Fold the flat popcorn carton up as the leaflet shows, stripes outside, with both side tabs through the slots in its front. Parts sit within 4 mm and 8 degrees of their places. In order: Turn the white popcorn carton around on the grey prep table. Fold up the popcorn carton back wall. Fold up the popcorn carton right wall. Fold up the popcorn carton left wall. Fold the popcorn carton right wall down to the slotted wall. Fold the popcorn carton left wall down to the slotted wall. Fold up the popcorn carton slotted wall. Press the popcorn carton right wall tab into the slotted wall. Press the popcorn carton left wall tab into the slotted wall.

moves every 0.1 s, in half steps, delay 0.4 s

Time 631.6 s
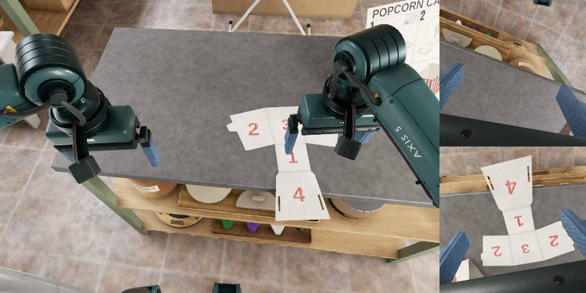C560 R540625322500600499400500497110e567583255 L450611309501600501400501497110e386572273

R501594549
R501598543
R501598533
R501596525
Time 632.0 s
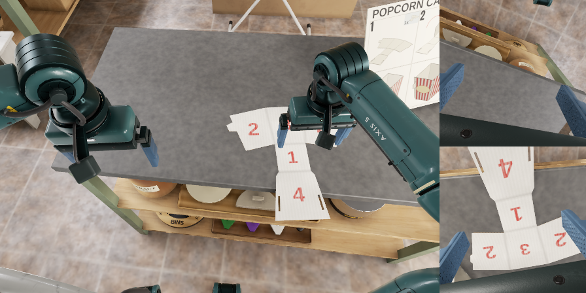C560 R540643335500600499400500497110e568591267 L450611309501600501400501497110e386572273

R501576515
R500552508
R499526504
hold
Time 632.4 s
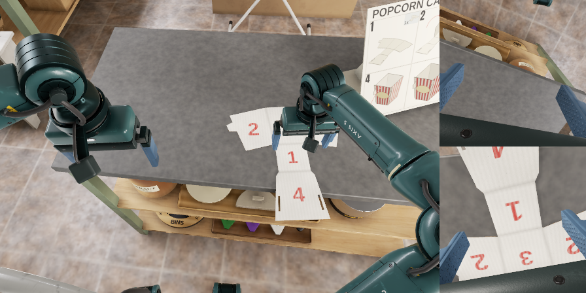C560 R540663343500600499400500498110e567597275 L450611309501600501400501497110e386572273

hold
hold
hold
R500502498
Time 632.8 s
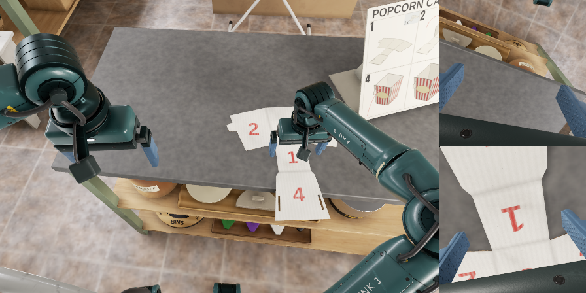C560 R540673345500600500400500498110e567599277 L450611309501600500400501497110e386572273

R498514498
R498528500
R498534500
R500532500
R500520500502500498500
R500512500502500498471
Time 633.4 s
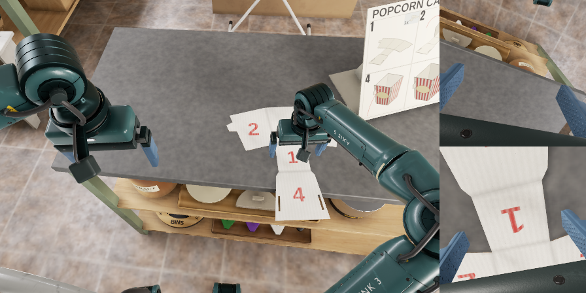C560 R540675344500600500400500498110e567600278 L450611309501600500400501497110e386572273

R500510500500500500500
R502508500
hold
R502506500
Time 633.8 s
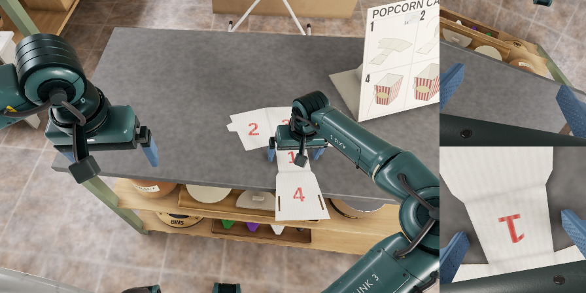C560 R540679344500600501400500498109e568601278 L450611309501600501400501497110e386572273

hold
hold
hold
R504502499 L501502504499496496500
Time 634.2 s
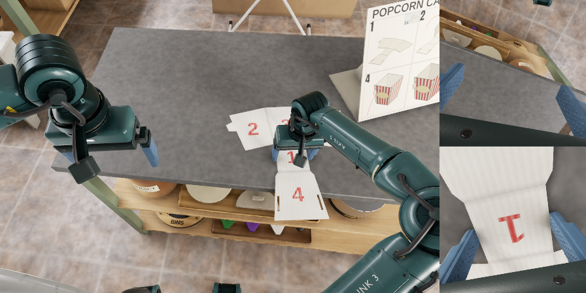C560 R540679345500600501400500498084e567601278 L450611309501600501400501497110e386572273

R504498499500502500500 L500504508498492489500
R498494502500512500500 L499506512496484481500
R487490503500526500500 L501506515494480474500
R476490505500546500500 L500506518494476470500
R470494506500564500500 L499508520494476470500
R466498507500572500500e482494516 L500508518494476470500
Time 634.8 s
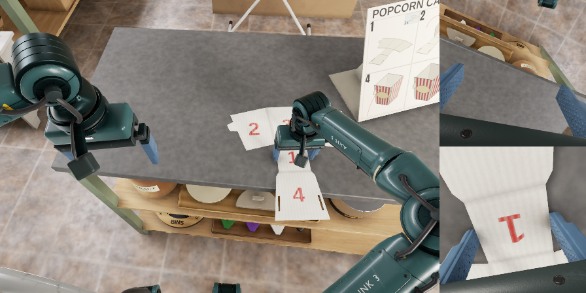C560 R540679345500600500400500501084e567600278 L450612310508600499401507491110e383573274

R465498509500574500500e486500517 L499508520494476470500
R468498507500576502500e490506516 L499506520494476470500
R468498507502576502500e487502513 L499506520494478470500
R470498507502576500500e489506514 L498506520494476470500
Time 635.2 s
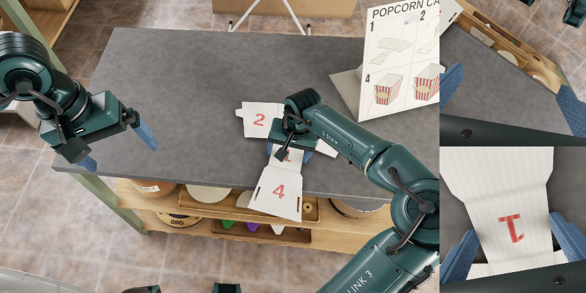C560 R534677346500600500409500541084e563597281 L450614314529596498408528474110e373577275

R472498508500576500500e484500515 L497506522494476470500
R475500509500576500500e486502515 L497504522494476470500
R475500509502576500500e487502513 L499504522494476470500
R478500507502576500500e491508512 L499504522494476470500
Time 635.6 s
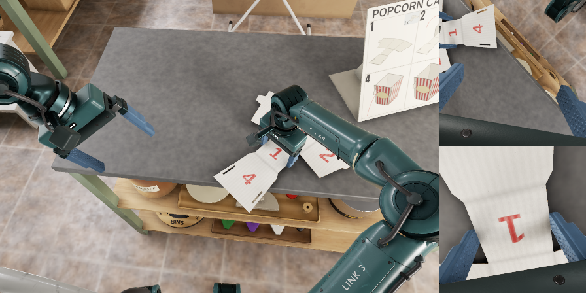C560 R528677347500600500443500582084e560598284 L450615318549587501421545458110e364582275

R477500509500576502500e491506512 L497504522495476468500
R479500510500576502500e487502513 L495504521494478470500
R482502508500576500500e489506512 L495504521494478470500
R484502509502576500500e490504510 L497504524494476470500
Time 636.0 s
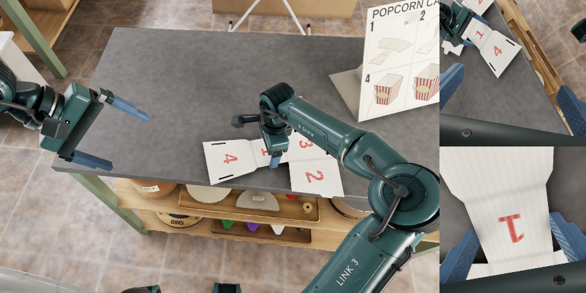C560 R523677349501600500494500600084e558599287 L449616323566575507441558443110e356588273

R486502509502576500500e492506510 L497504524494476470500
R488500510500576500500e492506510 L495504523494476470500
R490502510500576500500e488502510 L493504523493476470500
R492502510500576500500e490502510 L493502523494476470500
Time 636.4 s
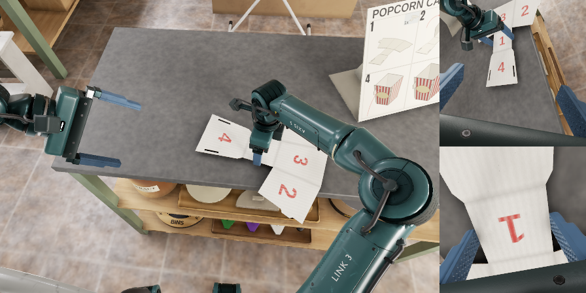C560 R519677351500600500547500588084e555600289 L449617327579559517465565433110e348594271

R492502508502572500500e494506509 L493504523494476470500
R494504509500562500500e494506507 L492504525494476470500
R496506507500548500500 L493504523494478472500
R497506503500528500500 L494502519497482479500
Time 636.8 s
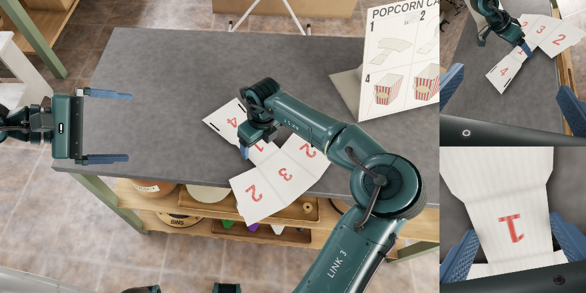C560 R516677353501600500586500551084e553600292 L448617332586542529492567426110e343599269

R500504500500510500512 L495502511497488485500
L499502506
R500500500500500500500 L500502502498498498500
hold
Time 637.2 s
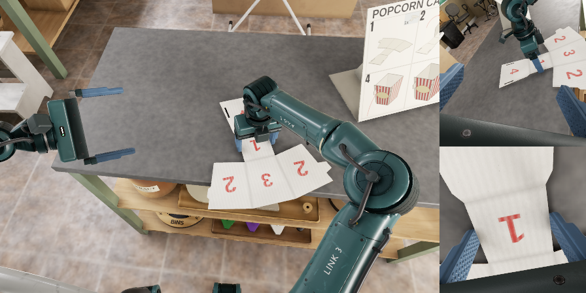C560 R515679354501600500598499518084e552601293 L446618337587527541516563424110e340603268

R500500500
hold
hold
hold
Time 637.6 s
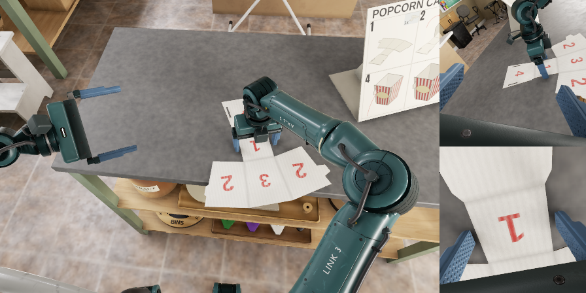C560 R515679354501600500599499517096e552601293 L446618338587524543520562424110e339603268

hold
hold
L502500500
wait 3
R500490500502498500500
R502480500504494499500
R509464498513484497500
R516454493522474495497
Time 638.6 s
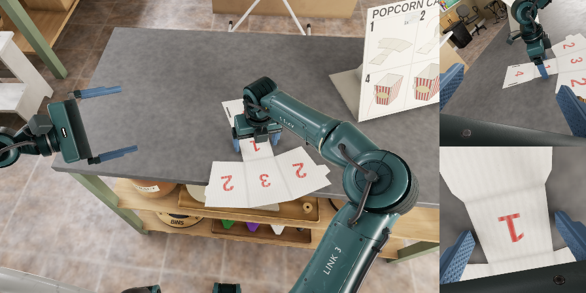C560 R515679354501600500599499517096e552601293 L446618338587524543520562424110e340603268

R527450488530466493500
R535456483535460491496
R540464478537458492500
R543470473535458489497
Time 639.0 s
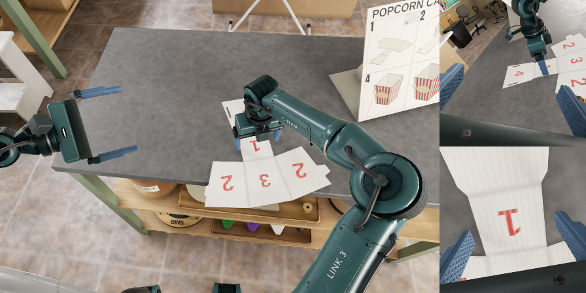C560 R517672354502600509596496527094e555597288 L446618338587524543520562424110e340603268

R542474468535458489500
R540478468535460491497e581554414
R541484464535460491500
R541488462535460489497
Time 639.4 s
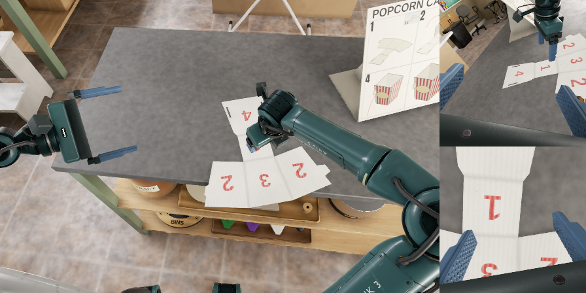C560 R525664349502594535584479551087e568596272 L446618338587524543520562424110e340603268

R535490463533462491500
R531492464530466493500
R524496466528466492497 L500500500
R518502465526466492500
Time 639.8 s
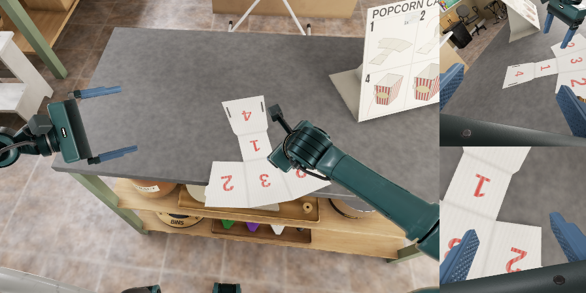C560 R533660342495582557564459565081e585611253 L446618338587524543520562424110e340603268

R519504463526468492497
R520506455528464492500
R517510451531462491497
R512516445535460491500
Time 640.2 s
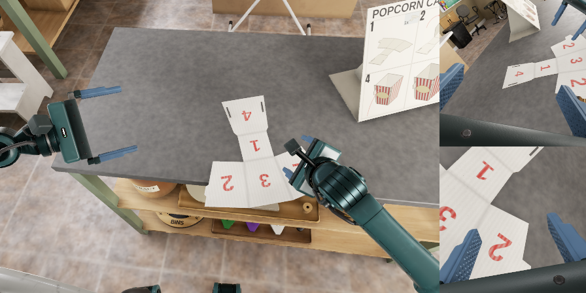C560 R538659335482569571544441568078e590647240 L446618337587524543520562424110e339603268

R502520445535458491500
R494526445535458491500
R483528447535458489495
R474530451537458490500
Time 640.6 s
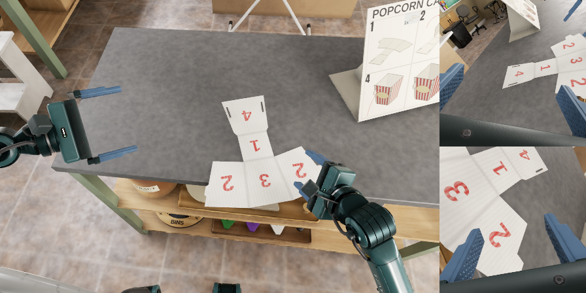C560 R541660325466553578522424561072e578679227 L446618337587524543520562424110e339603268

R467530456535458489497
R460532460535458491500
R457532464533458491495
R465526472528466492500
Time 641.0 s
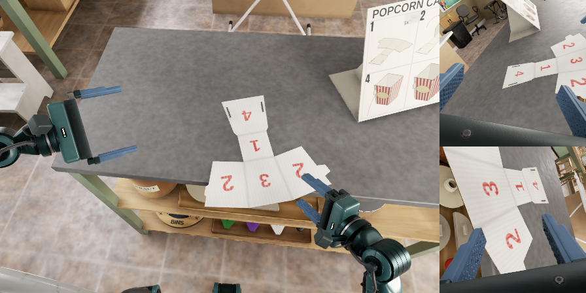C560 R538666314446535576501409542067e561694214 L446618337587524543520562424110e339603268

R475518482520476494500
R486510491511488496500
hold
hold
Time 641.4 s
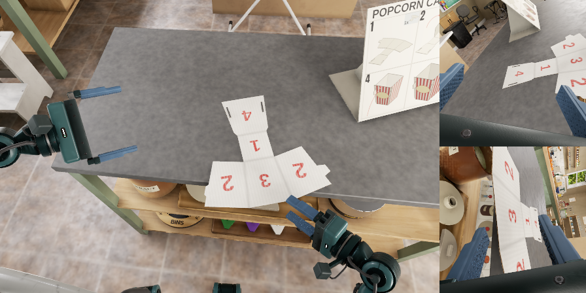C560 R530672306428522565486403518059e550700211 L446618338587524543520562424110e340603268

hold
R497504503503500505500
R492512508506500510496
R489520514513500517500
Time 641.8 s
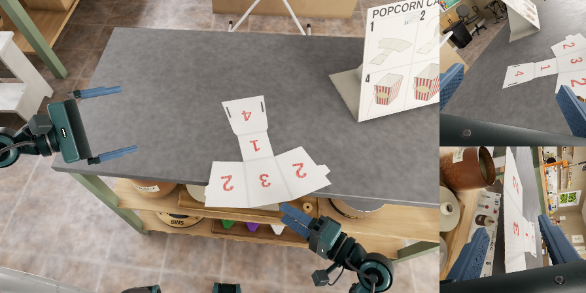C560 R528673305425520563484402512059e549701211 L446618337587524543520562424110e340603268

R485524519516500522485
R484522525514500520500
R483514529510500512484
R484508533
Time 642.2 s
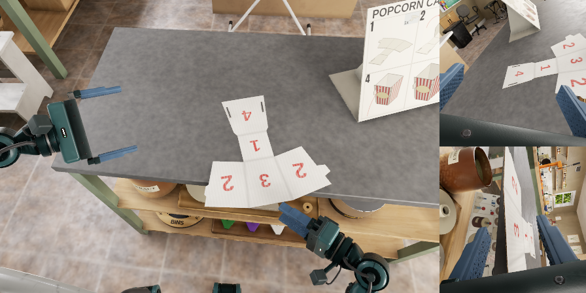C560 R527675307424512563490401508055e544704211 L446618337587524543520562424110e340603268

R486504534502500502488
R490502526
R494500517
R498500510
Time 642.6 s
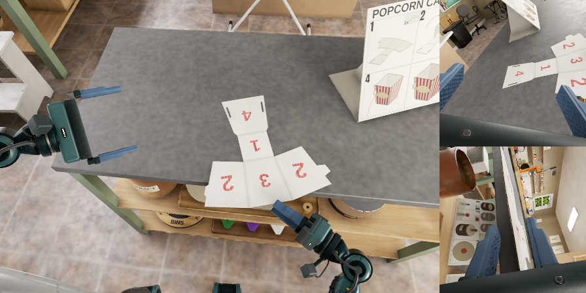C560 R523679313423499564501400500031e537708215 L446618338587524543520562424110e340603268

R499500504
hold
R500500500500500500480
hold
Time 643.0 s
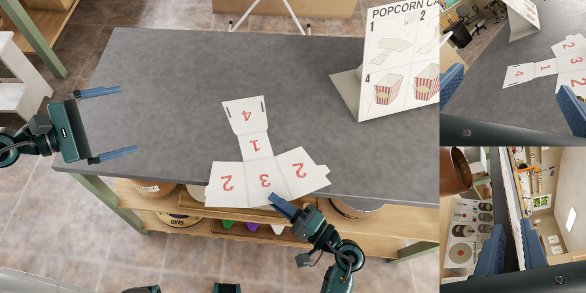C560 R522679317423499564501400500020e537708219 L446618337587524543520562424110e340603268

R500500500
hold
hold
hold
hold
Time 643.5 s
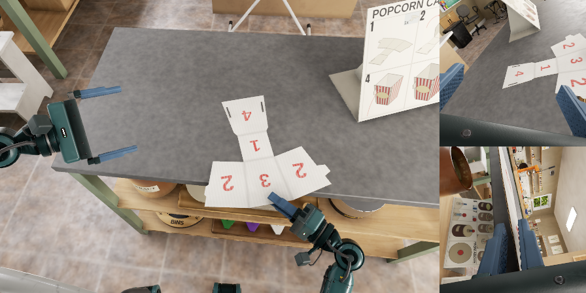C560 R522679317423499564501400500005e537708219 L446618338587524543520562424110e340603268

R500502500498500500500
hold
hold
R499484506494502501500 L504502501501498494500
R495464515488504499500 L508506502503496488500
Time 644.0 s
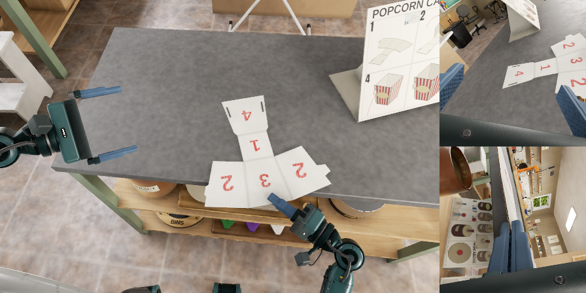C560 R522679317423499564501400500001e537708219 L446618337587524543520562424110e340603268

R487438530480506499500 L514512501504492480500
R482422545473510500500 L520514502506490475500
R477410554471512500500 L522516503509488471500
R473410557469512499500 L520518502509488471500
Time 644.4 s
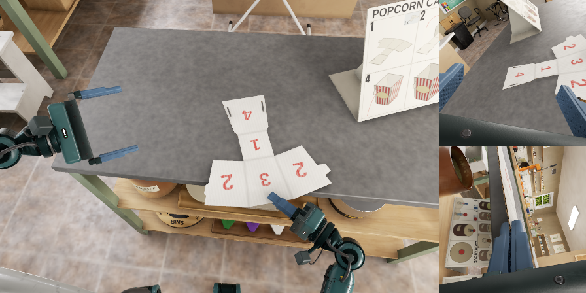C560 R521675318424502565501400504000e540708220 L447619338587520544524561425110e339605269

R468410558469512501500 L520518501507488471500
R465412556469512501500 L520516502507490471500e508568539
R464414549471512502500 L518516502507490471500e514572540
R463414545471512500500e560380606 L516516502506488473500
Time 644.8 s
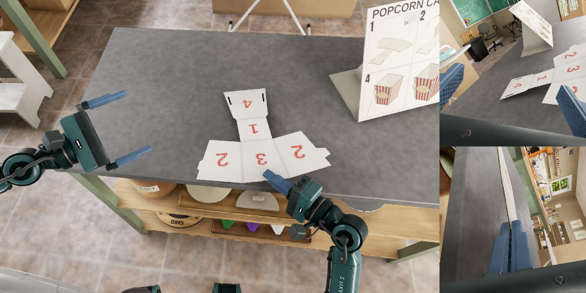C560 R517658329428516568501403524000e559700236 L451622338586501552541559430110e339613275

R467418538473510500500e542378596 L516514500506490475500
R470424532475510501500e512398593 L516514500508490475500
R465424527475510501500e481418600 L516514502508490475500
R460420522475510501500e462422604 L516514502506490475500
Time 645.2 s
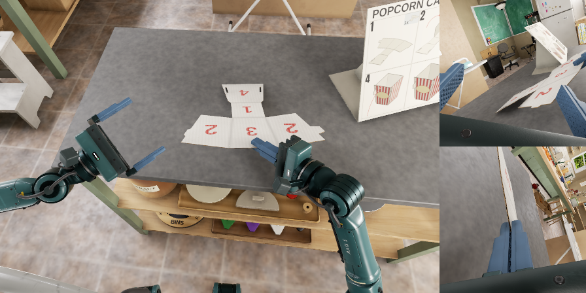C560 R509640340434531568504411544000e574679260 L455625339579482558558552437110e341626282

R458416515473510500500 L518514504506490475500
R455412508471510500500 L528508511506490475500
R452406504471510500500 L545500520505492477500
R456414496475510501500 L562492533505492479500
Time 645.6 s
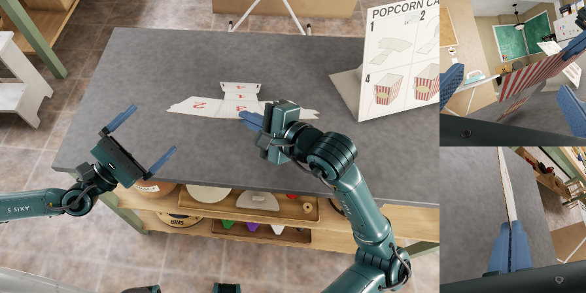C560 R502624346439544566508420560000e572659281 L458628339570466562571543444110e347637289

R465432492479508501500 L575486540506492481500
R479460493 L579484542504492482500e602518546
R492484498496502501500 L575482541504492482500
L560486532503494486500
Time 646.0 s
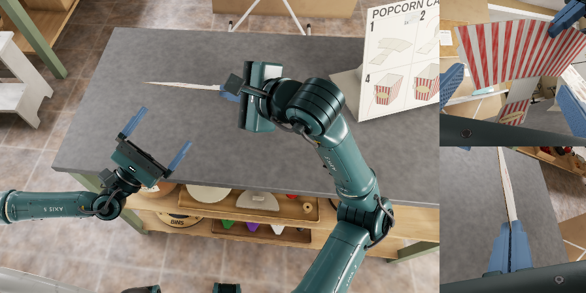C560 R492607347444557560512434574000e560639298 L467628343559452565581532450110e361646298

R500498500 L544492522502496490500
L520496511
hold
L500500502500500500500
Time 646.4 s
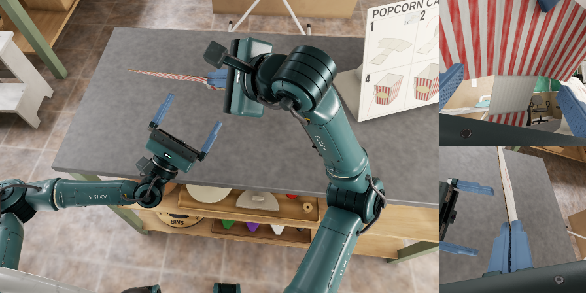C560 R490602346445560558515439578000e556633300 L482625351549443566587523455110e381650306

hold
hold
L501492504
L503482513
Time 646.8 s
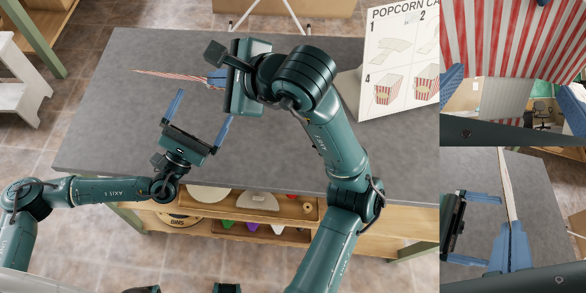C560 R490601346445560558514438577000e556633301 L484624353547442566587521456110e385651306

L507472524502498502500
L510466529
L516466530502498500500
L524472528
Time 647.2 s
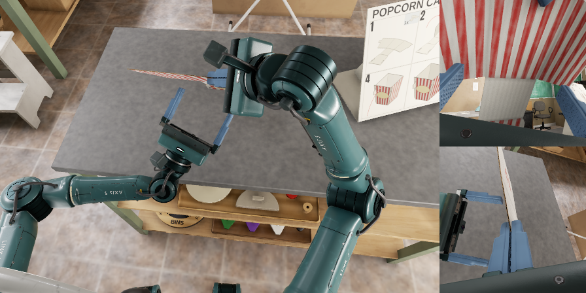C560 R490601346444560558514438577000e556633301 L485623354547442566587521456110e385650307

L534476522
L537478519e539478507
L535480518500496498500
L528480521499492496500
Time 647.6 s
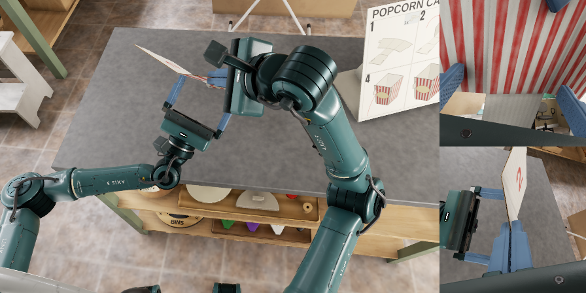C560 R490601346445559558515438577001e556633300 L488617360547441566588522458110e390647308

L519478525498488491500
L508474528497482487500
L499474524493478486500
L492474517489478485500
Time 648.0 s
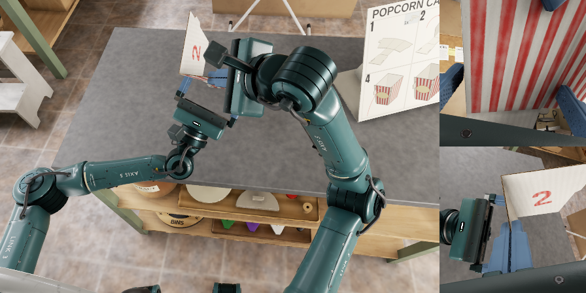C560 R490601346445559559515438577001e556633300 L495612364544440567589520460110e399644309

L488476508485480486500
L487478501482482490500
L488482497483484494500
L493488496487490495500
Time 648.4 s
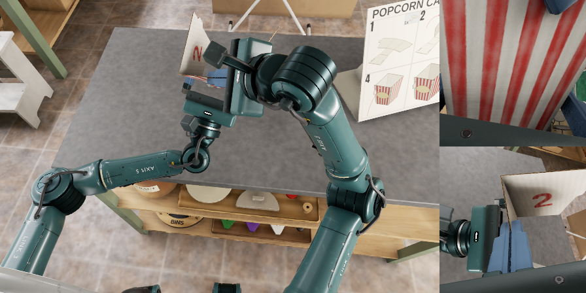C560 R490601346445560558514438577001e556633301 L495607369528440575596510472110e408644308

L497494497
L498498498498498500500
L498500500
hold
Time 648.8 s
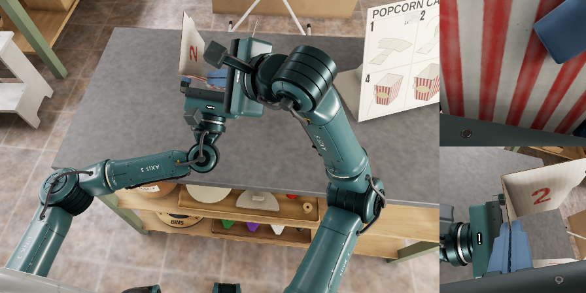C560 R490601346444560558514438577000e556633301 L493603369516448584598502482110e412643308

hold
L500498502492500500500
L498496502485500501500
hold
hold
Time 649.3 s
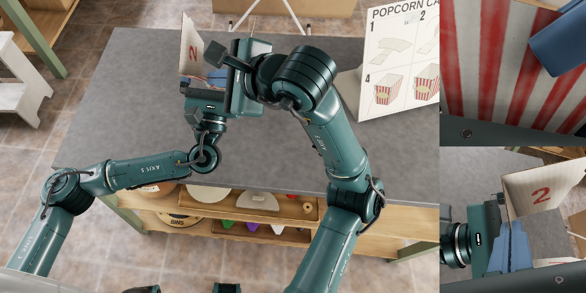C560 R490601346444560558514438577000e556633301 L493603368516449585598502483110e412643308

L500500502
L500500502500500500497
hold
L500500500500500500497
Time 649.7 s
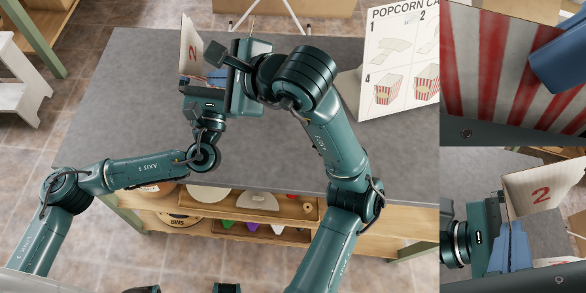C560 R490601346444560558514438577000e556633301 L492603369516454588598501483110e412642308

hold
L500500500500500500497
hold
L500500500500500500497
